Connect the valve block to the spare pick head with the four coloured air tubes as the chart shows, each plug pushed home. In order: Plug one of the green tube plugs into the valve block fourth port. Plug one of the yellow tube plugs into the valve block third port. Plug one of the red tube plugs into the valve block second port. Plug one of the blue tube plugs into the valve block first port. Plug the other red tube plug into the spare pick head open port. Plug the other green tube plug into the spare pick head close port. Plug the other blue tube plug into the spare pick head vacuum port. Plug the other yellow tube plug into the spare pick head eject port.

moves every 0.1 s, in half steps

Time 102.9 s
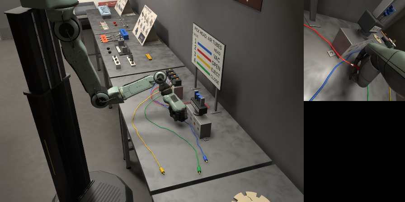C532 R527740580498600495567498426001t522540628i525570630m508552580r486549572e423699582

hold
Rm500501497r500501497
hold
R498500499
R493500491500496500500m500502499r500501498
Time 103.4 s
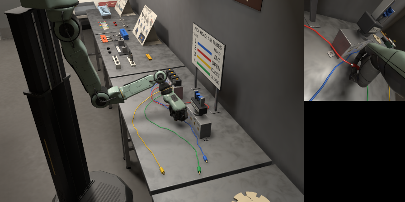C532 R527739580498600495567498426001t522541629i525570631m508553577r486550569e423699582

R487500483500490500500
R477500471500484500500
R470498461500478500500
R467498455502476499500
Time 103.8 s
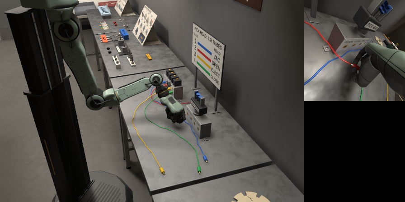C532 R523739574498600494576498435002t522541629i525570631m508554576r486551567e415701579

R464498454502476499500
R464500454500476500500
R467500451498476501500
R472500446500474500500
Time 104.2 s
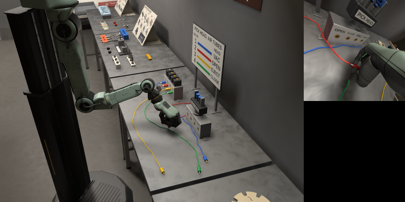C532 R515739564499600495587498450002t522541629i525570631m508554576r486551567e403702576

R477500440499474498500
R485500433499474498500
R494500427500474500500
R500500419498472501500
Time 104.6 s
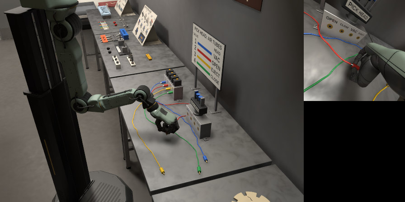C532 R512739549500600495595498469002t522541629i525570631m508554576r486551567e400702576

R506502417498472501500
R507502415500472500500
R507502415500474500500
R508502417498476501500
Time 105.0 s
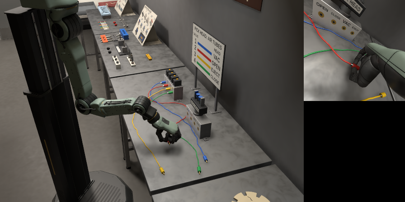C532 R513740530502600495600498491002t522541629i525570631m508554576r486551567e408701571

R510504418498480501500
R514506417500484500500
R516508418500486500500
R516508423498488501500
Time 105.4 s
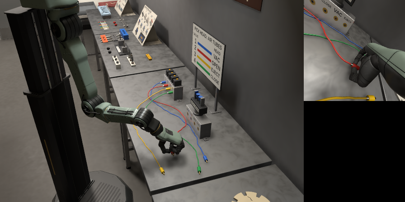C532 R516741511502600495600498505002t522541629i525570631m508554576r486551567e418699560

R515510429498492501500
R514512438499494498500
R512514449499496498500
R507514460498498501500
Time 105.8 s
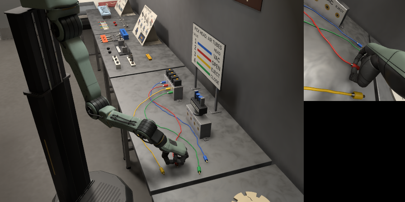C532 R519744497503600495599498510002t522541629i525570631m508554576r486551567e426695550

R505510474498498501500
R502504485
hold
hold
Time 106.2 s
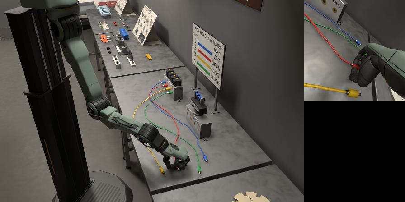C532 R520745493502600495599498511002t522541629i525570631m508554576r486551567e427693548

hold
Rt502506498i501493497
R501498502t501502499i500498499
Rt500499500i500501500
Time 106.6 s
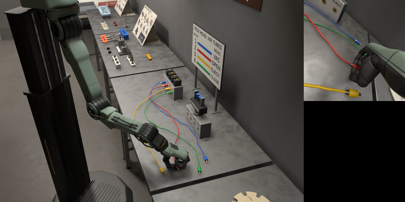C532 R520745493503600495599498511003t523540629i526570631m508554576r486551567e427694548

hold
Ri500501500
R500498500t500499500
R500490500t500497499i500503499
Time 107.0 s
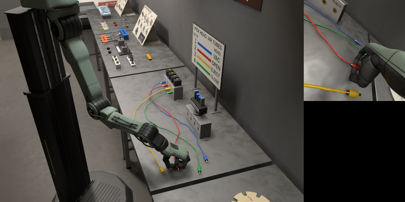C532 R520745494503600495599498511005t522539629i525572631m508554576r486551567e427694548

R500482500t500493501i499508499m500499504r500499504
R500478500491498498500t500493500i498509500m500498508r500498507
R499480502481496497500t500496500i498506500m500498509r500498509
R498486507474496495500i499502500m500500507r500499507
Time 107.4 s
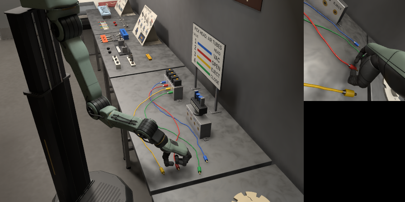C532 R520741493504599488599498513015t522532629i524580630m508552584r486549574e426695550

R500490508469496494500m500500505r500499505
R500494508467494493500r500500503
R500496506465494493500m499500502
R497496505465496493500
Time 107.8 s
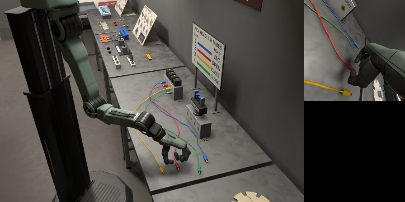C532 R520739494510593464598497518016t522532629i523581630m508552589r486549579e420698559

R497494505467496493500m500500501
R500494506467496495500
R500496506467496495500
R499498504471494494500
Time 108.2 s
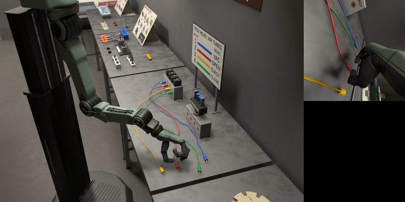C532 R520737494515580442598497521016t522532629i523581630m508552589r486549579e413700566

R499498504476496494500
R499498502482498497500
R499500502489498499500
hold
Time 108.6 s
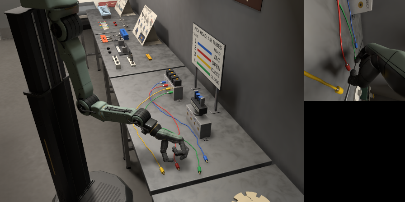C532 R520736494519571432597498524016t522532629i523581630m508552589r486549579e409701569

hold
R500500500
R500500500499500498500
hold
R500500500500500500500
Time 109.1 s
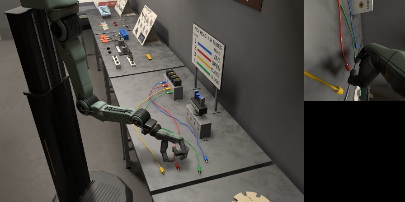C532 R520736494519570431597497524016t522532629i523581630m508552589r486549579e409701570

R500502500
R501508498
R503516495500502500500
R504524493500504500500
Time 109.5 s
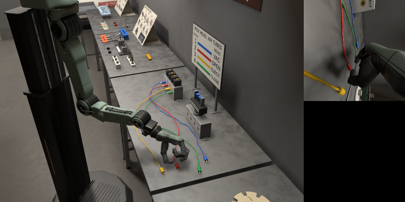C532 R520739494518570431597497523016t522532629i523581630m508552589r486549579e409701569

R504532493
R503530495500502500500
R501520498
R500508500
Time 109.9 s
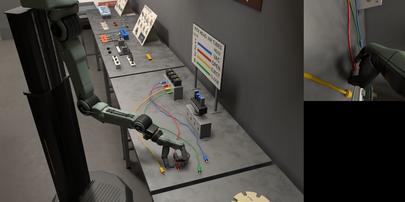C532 R521744493517570431598497522015t522532628i523581630m508552589r486549579e410701569

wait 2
Rt501503500i500497500
Rt501504500i500495500
hold
Rt501503500i501495500
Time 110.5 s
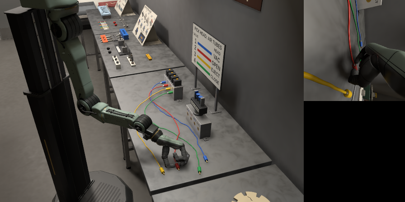C532 R521744493518570431598497522010t522535628i523577630m508552589r486549579e410701569

Ri500495500
hold
Rt500502500i500495500
Rt500503500i501495500
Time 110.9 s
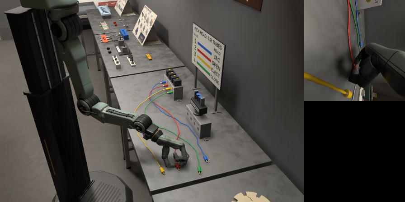C532 R521744493518570431598497522006t522537628i524573630m508552589r486549579e410701569

hold
R498506501t500500501i501495500
Rt500501499i500498499m500500499
Rt501504497i501495497m500500496r500500497
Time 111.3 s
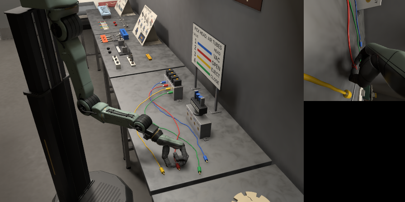C532 R521743493518570431598497522004t522538629i524570631m508552589r486549579e410701569

Rt501508496i501493496
Rm500500496r500500496
R498498501t501508498i502492497m500500496r500500497
R498486501m500500496r500500497
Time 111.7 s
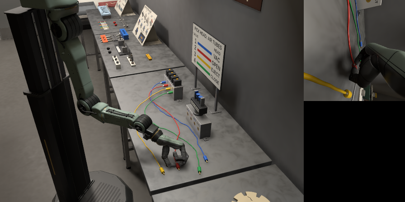C532 R521744493517570431598497522002t523540628i524570630m508553584r486549575e410701569

R500474500t500506498i501493497m500500496r500500497
R500470500t500503499i500495498m500500496r500501497
R500476500i500496498m500500496r500501497
R500490500t500503499m500501497r500501497
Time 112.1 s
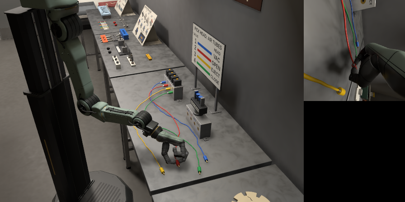C532 R521738493517570431598497522002t522540628i524570631m508553579r486550571e410701569

Rr500501497
Rr500501498
hold
R501498502500498500500
R501498504500494500500
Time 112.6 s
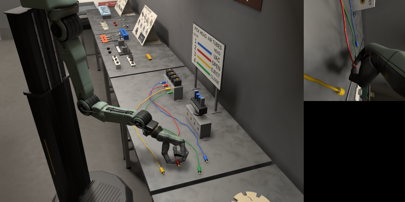C532 R521738493518570431597497522003t522539628i524570631m508554577r486551568e410701569

R500498506500488500500
R499498511500480500500
R501498516500472500500
R503498518500468500500t501505498i501495498m500500499r500501499
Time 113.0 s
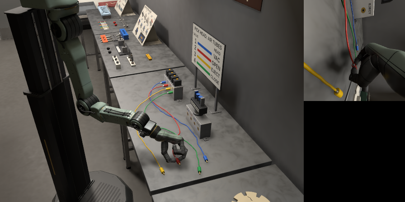C532 R522737495528570434593497537003t522539628i524570631m508554577r486551568e409701569

R503496518500464500500i501494497
R503496518500464500500t500506498i501493497
R504496520502464499500t500507497i501493496
R505496519502464499500t501508497i502492496
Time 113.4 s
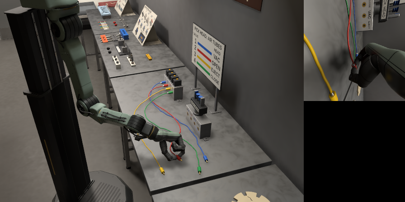C532 R523736500545570444580497561003t522539628i524569631m508554576r486552567e410701566

R505496517501464502500
R504496520501464502500t501509496i502491495
R502496522502464501500
R501496527504464501500
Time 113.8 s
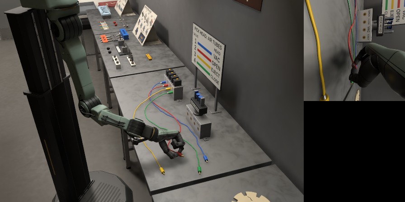C532 R524735506558570459560498580002t523540628i525569631m508554576r486552567e413700562

R502496530504464499500
R500498535504464501500
R499496540504464501500
R498496544506464500500
